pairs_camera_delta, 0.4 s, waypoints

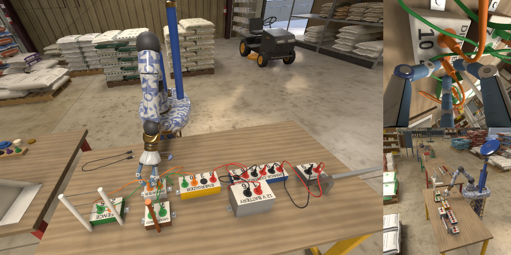R -189 246 767, -8 99 10, -22 8 -97, 25, tips 0 -21 146, 18 10 146, -18 10 147. Base. Camera 714, -6 -80 -60

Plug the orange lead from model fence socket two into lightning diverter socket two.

position x=-1 y=-11 z=-14 rotation rx=+27.2 ry=+3.2 rz=-6.6 grip=+1 thumb thumb_x=+0 thumb_y=+0 thumb_z=+0 index index_x=+0 index_y=+0 index_z=+0 middle middle_x=+0 middle_y=+0 middle_z=+0 | base forward=+0 left=+0 turn_left=+0.0
